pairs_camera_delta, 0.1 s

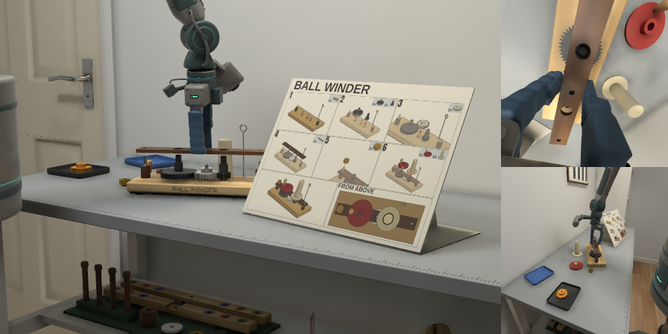R -106 -47 1773, 2 97 26, 21 -26 94, 37. Base. Camera 367, -1 -98 -18

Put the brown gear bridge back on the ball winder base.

position x=-1 y=+5 z=+1 rotation rx=+0.0 ry=-0.1 rz=-0.1 grip=-9 | base forward=+0 left=+0 turn_left=+0.0
